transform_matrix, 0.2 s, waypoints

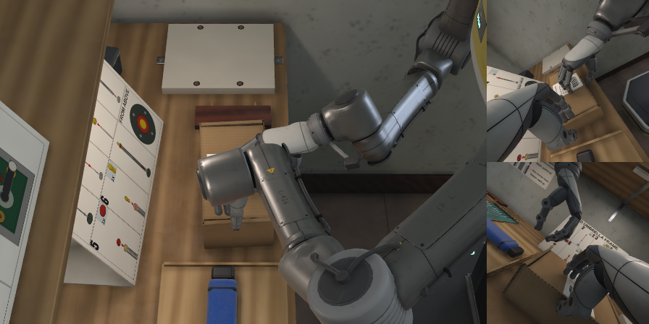R 488 -2 811, 40 7 -91, 90 15 40, 52, tips 13 16 134, 25 84 136, 6 85 135, -12 85 131. L 532 117 861, -7 13 -99, -16 98 13, 21, tips 16 -32 134, 25 -69 136, 6 -69 136, -12 -70 131. Base. Camera 500 921 1993, 1 -63 -77, -100 -1 -1
right matrix: -0.166 0.902 0.398 0.488 0.986 0.152 0.066 -0.002 -0.001 0.404 -0.915 0.811; gripper: 0.052; thumb: 0.013 0.016 0.134; index: 0.025 0.084 0.136; middle: 0.006 0.085 0.135; ring: -0.012 0.085 0.131
left matrix: -0.984 -0.164 -0.065 0.532 -0.171 0.977 0.125 0.117 0.043 0.135 -0.990 0.861; gripper: 0.021; thumb: 0.016 -0.032 0.134; index: 0.025 -0.069 0.136; middle: 0.006 -0.069 0.136; ring: -0.012 -0.070 0.131
base: 0.000 0.000 0.000

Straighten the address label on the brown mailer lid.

right matrix: -0.167 0.901 0.400 0.494 0.986 0.153 0.066 -0.001 -0.001 0.405 -0.914 0.811; gripper: 0.051; thumb: 0.013 0.017 0.134
left matrix: -0.984 -0.164 -0.065 0.532 -0.171 0.977 0.126 0.117 0.043 0.135 -0.990 0.860; thumb: 0.015 -0.032 0.134; index: 0.025 -0.070 0.135
